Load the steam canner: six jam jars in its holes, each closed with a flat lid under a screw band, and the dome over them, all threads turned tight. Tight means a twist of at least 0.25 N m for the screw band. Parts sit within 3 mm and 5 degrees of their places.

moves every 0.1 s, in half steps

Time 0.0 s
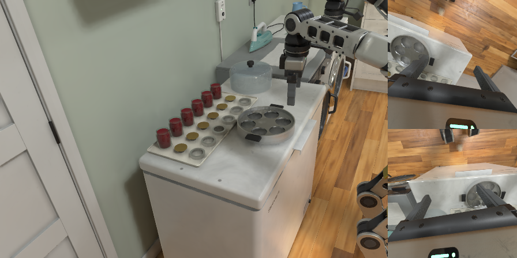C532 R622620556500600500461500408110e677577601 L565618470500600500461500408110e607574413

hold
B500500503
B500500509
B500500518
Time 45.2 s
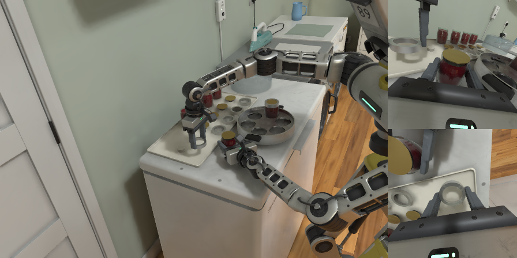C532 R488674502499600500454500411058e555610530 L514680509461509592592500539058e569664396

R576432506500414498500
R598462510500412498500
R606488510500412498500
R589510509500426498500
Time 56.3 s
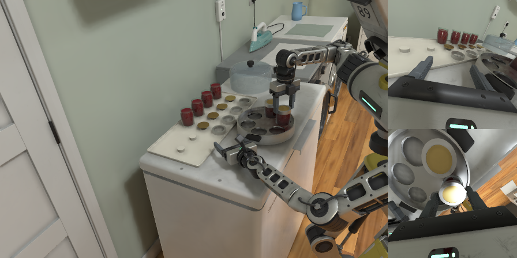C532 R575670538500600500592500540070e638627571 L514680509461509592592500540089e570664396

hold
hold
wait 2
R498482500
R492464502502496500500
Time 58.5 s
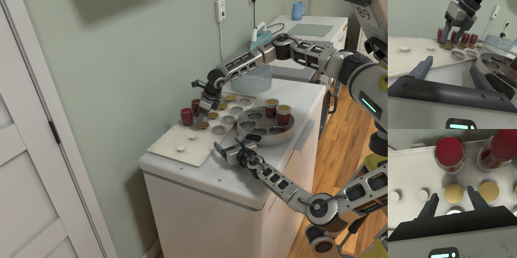C532 R491682551465592515539500592070e578610559 L514680509461509591592500540089e569664396

R499514502
R500506502
hold
hold
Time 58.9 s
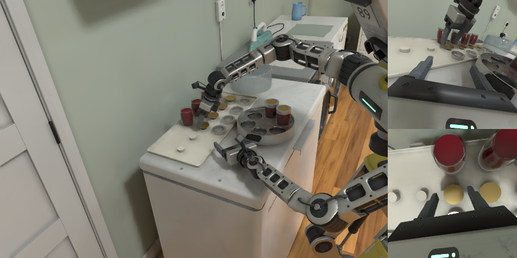C532 R491683551464592515539500592070e577611559 L514680509461509591592500540089e569664396

R502514501
R500526502
R500522502
R500510498
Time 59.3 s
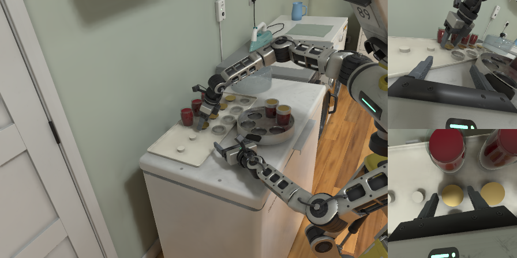C532 R491687551464592515539500592070e577613558 L514680509461509591592500540089e569664396

hold
R500500500
R500500500498500500471
hold
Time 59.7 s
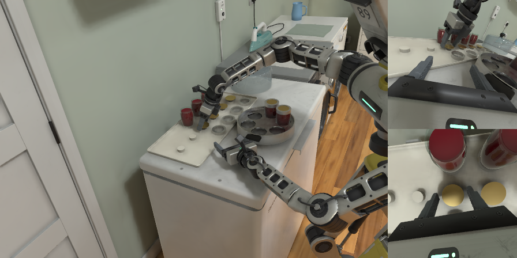C532 R491687551464592515539501592053e577613558 L514680509461509592592500540089e569664396

R500500500500500500500
hold
R500496500
R500484500e500488500
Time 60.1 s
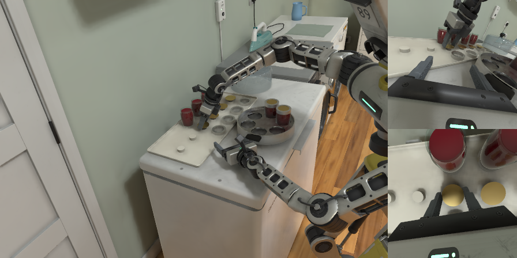C532 R491686551464592515539500592051e577613558 L514680509461509591592500540089e569664396

R497468503
R491448506
R486432510
R485438508
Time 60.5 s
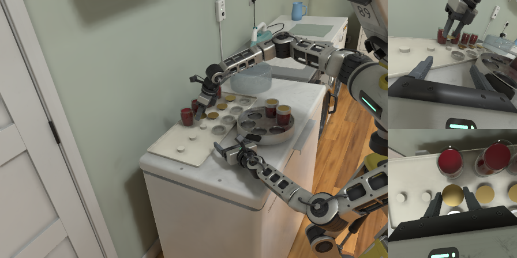C532 R489674552464592515539500592051e578609559 L514680509461509592592500540089e570664396

R489450507
R495464503
R498474500
R498486500
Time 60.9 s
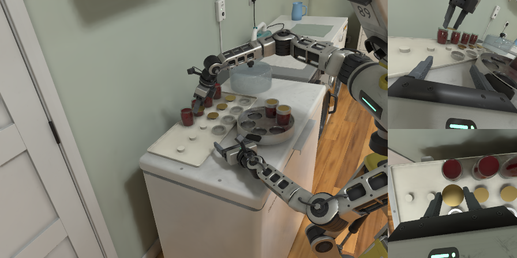C532 R488667553464592515539500592051e578606558 L514680509461509592592500540089e570664396

hold
R500500500
hold
R497500503
R473504517
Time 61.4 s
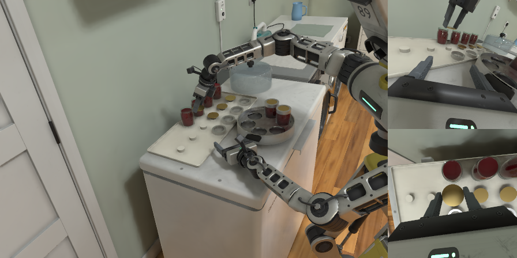C532 R487667554464592515539500592051e577606558 L514680509461509592592500540089e570664396

R448506530
R437506537
R441506536
R465510523
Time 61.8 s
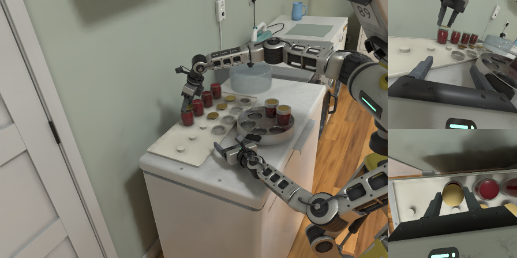C532 R474668561464592514539501592051e566610548 L514680509461509591592500540089e570664396

R488510509
R499508502
R500506500500500500519
hold
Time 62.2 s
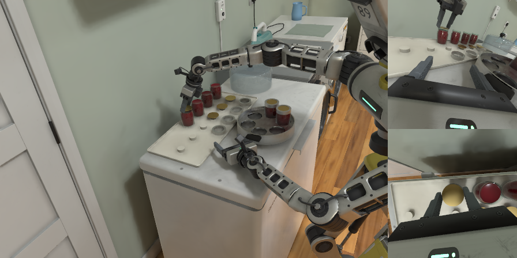C532 R474670562464592515539500592066e565611547 L514680509461509591592500540089e570664396

hold
hold
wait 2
R505526497
R509548496
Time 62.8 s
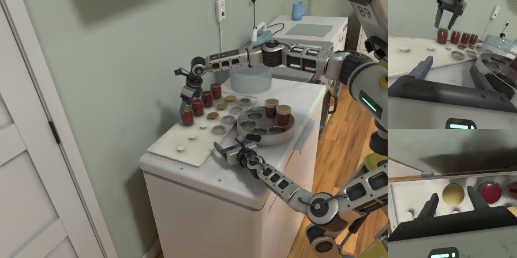C532 R474672561464592515539500592070e565612547 L514680509461509592592500540089e570664396

R508540498
R502516500500500500478
hold
R500500500
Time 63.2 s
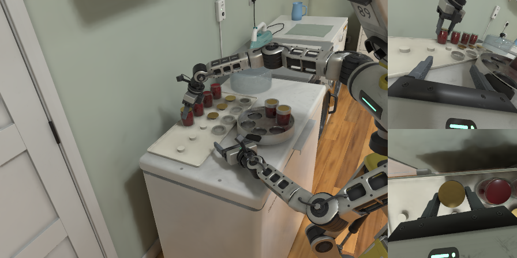C532 R475678561464592515539500592059e565614548 L514680509461509592592500540089e570664396

hold
R500496500
R502482500
R506466492500498502500
R520464472500490502500
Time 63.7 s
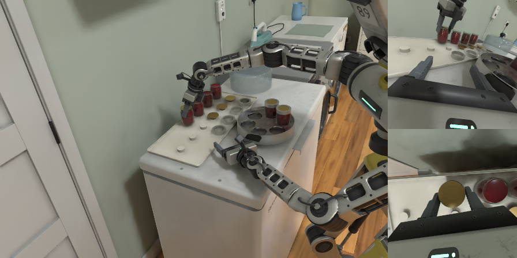C532 R476674560464592515538500592059e567612549 L514680509461509592592500539089e570664396

R538472447500484500500e538468536
R557478422500478500500e548468542
R570482402500472500500
R576486394500468498500
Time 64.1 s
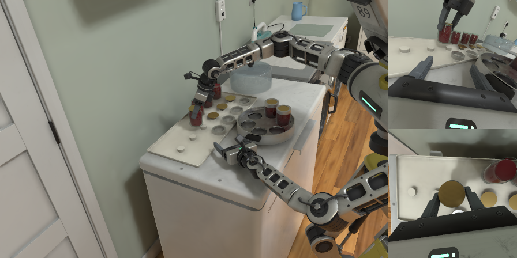C532 R487670545462592509523500597059e577606558 L514680509461509592592500539089e570664396

R578490392500468498500
R578494392498470500500
R578498392498470500500
R574506395500470498500e510496506
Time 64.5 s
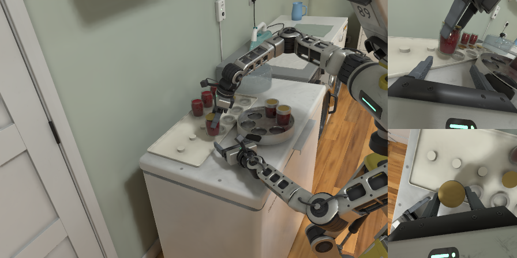C532 R504669521461592500500500600059e584606562 L514680509461509592592500539089e570664396

R569516404500472498500e497494497
R550528430500476500500
R530536455498482500500
R514536480
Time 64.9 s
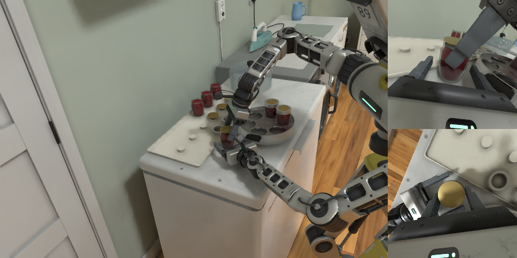C532 R515674506462592493482500598059e583606562 L514680509461509592592500540089e569664396

R505528495500496500500
R502516500
R500506498500500500510 L500500500500500500460
L500500500500500500460
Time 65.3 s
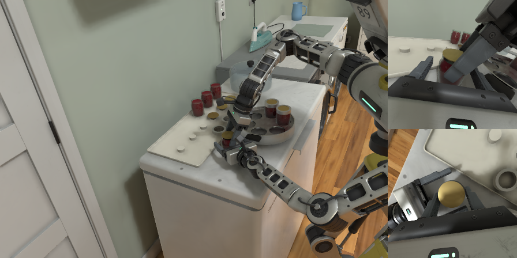C532 R516679505462592492480500598068e582608562 L514680509461509591592500540074e569664396

L500498500500500500473
R500502502
hold
hold
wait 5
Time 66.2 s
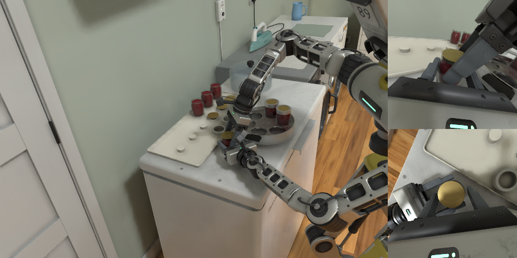C532 R516679505462592492481500598069e582608562 L514680509461509591592500540059e569664396

R500472500
R500444500500494500500
R500436508502468493500
R499444519505440486504
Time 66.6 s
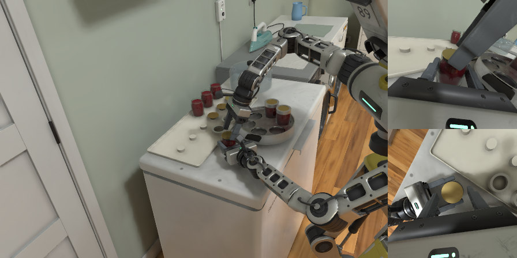C532 R516669506465593489471500596069e584605563 L514680509461509591592500540059e569664396

R494464534507424486500
R492490551509420487500e500498500
R489508563513416486500e488498493
R488522567516410490500e478502487
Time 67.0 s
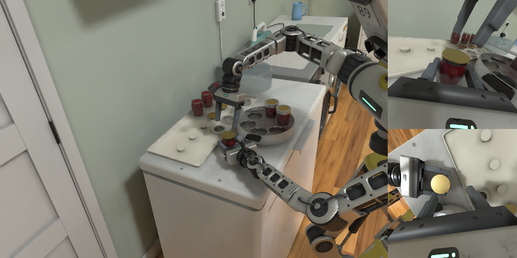C532 R514666516485597481422500563073e585605563 L514680509461509591592500540059e569664396

R487532571518406491500
R486542576521400495500
R484548576522394498500
R483550570523400502500
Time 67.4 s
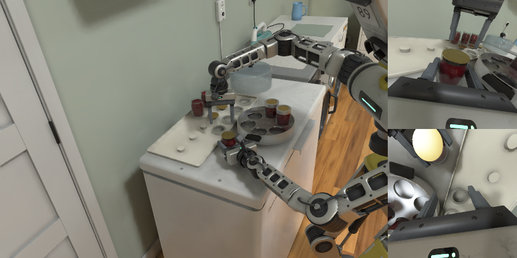C532 R511674532501600490400500493073e578608559 L514680509461509591592500540059e569664396

R484548558520412505500
R490540535512446505500
R497528511505480503500
R500514502
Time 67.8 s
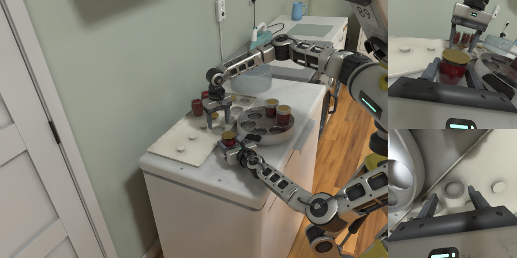C532 R509683541500600500412500452073e577611558 L514680509461509591592500540059e569664396

hold
R500500500
hold
R500502498
R500518500
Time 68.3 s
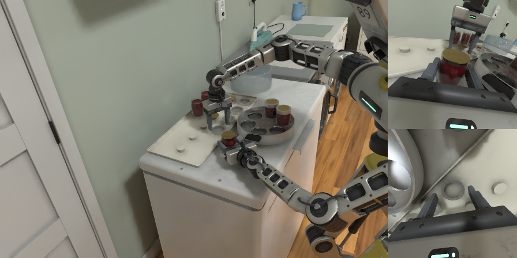C532 R509684540500600500412500452073e576611558 L514680509461509591592500540059e569664396

R500534500e490508494
R498530500e492502494
R500512500500500500475e495502497
hold
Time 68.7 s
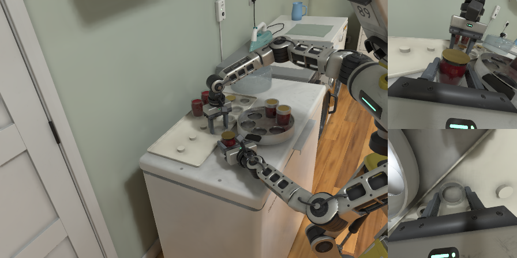C532 R509689540500600500412500452059e575612557 L514680509461509591592500540059e570664396

hold
R500500500
R500496500
R500478498500492500500
R501452496500478500500
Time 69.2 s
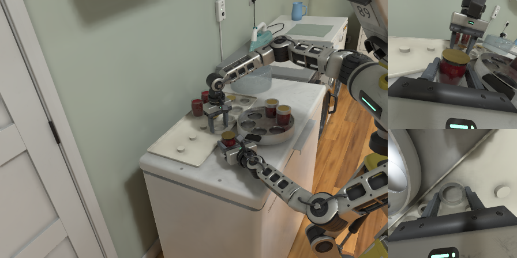C532 R509686540500600500414500448059e576612557 L514680509461509591592500540059e570664396

R505428478500448500500
R510416456500416500500
R513424431500400500500
R518442409500396498500e488474486
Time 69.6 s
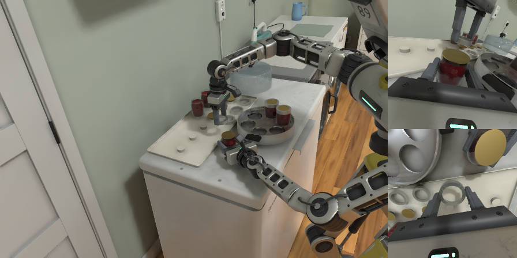C532 R511670529499600500462500407059e577607558 L514680509461509591592500540059e570664396

R521462396500394498500e478474477
R523480395500396500500
R519500411500412500500
R512514433500432498500
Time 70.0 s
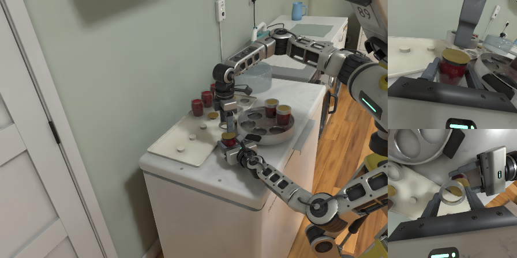C532 R515667508500600501532501405059e572603553 L514680509461509591592500540059e569664396

R507514463500460498500 L500498500
R503504487
hold
hold
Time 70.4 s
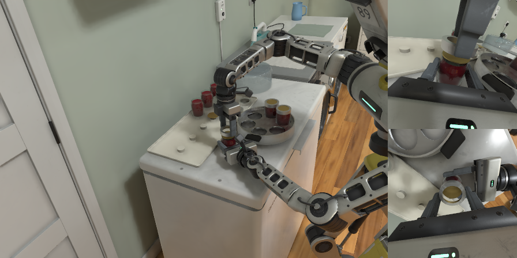C532 R516668505500600500543500410059e570604551 L514680509461509591592500540059e569664396

R500508500
R500518502
R500524502
R500524500499508502500
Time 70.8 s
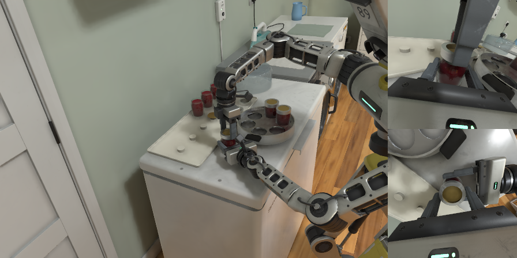C532 R516672505500600500542500409059e570605551 L514680509461509591592500540059e569664395

R500514500500548502500
R500506502500594500500e500492498
R500502502500614500500
R500502502500618500500
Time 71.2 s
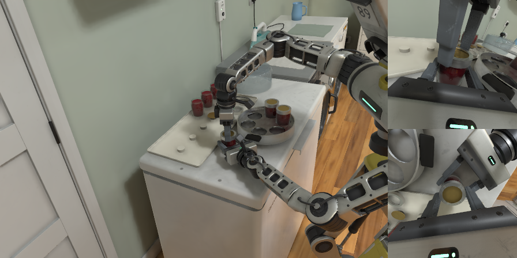C532 R516673505500600500475500403059e570604551 L514680509461509592592500539059e569664396

R500502502500618500500
R500502500500618500500
R500502500500618500500e500492498
R502502501500618500500
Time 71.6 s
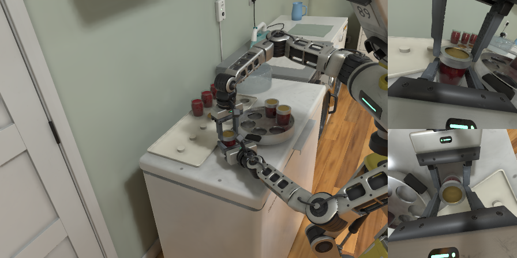C532 R516673505500600500409500459059e570604551 L514680509461509592592500539059e569664396

R502502501500620500500
R502502500500620500500e502492500
R500502500500618500500
R500502500500618500500
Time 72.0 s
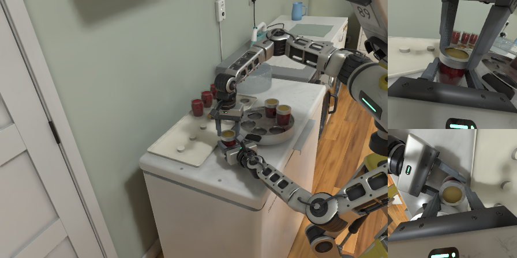C532 R516673505500600500411500546059e570602550 L514680509461509591592501539059e569664396

R502502501500618500500
R502502501500618500500e499488496
R502502500500618500500
R500502500502618500500
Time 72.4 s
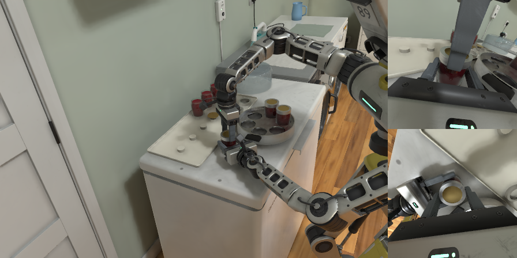C532 R516673505500600500481500598059e570601550 L514680509461509592592501539059e569664396

R500502500502618500500
R502502500500618500500
R502502500500618500500e501488498
R502502500500618500500
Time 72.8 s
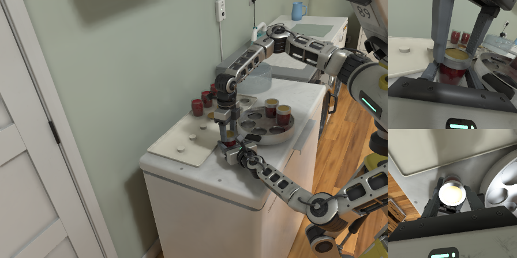C532 R516673505500600499564501577059e569599550 L514680509461509592592501539059e569664396

R500502500500620500500
R500502500500620500500
R500500500500618500500e499488494
R500500500500614500500
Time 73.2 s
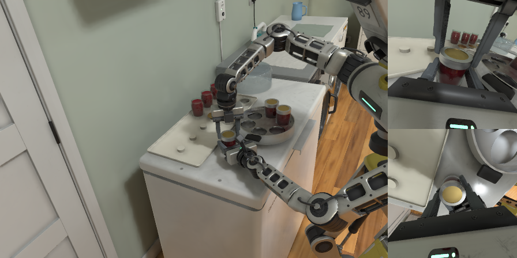C532 R516673505500600500600500497059e569597549 L514680509461509592592501539059e569664396

R500500500500594500500
R500502500500562500511
R500502502500488500500
R502500501500418500500
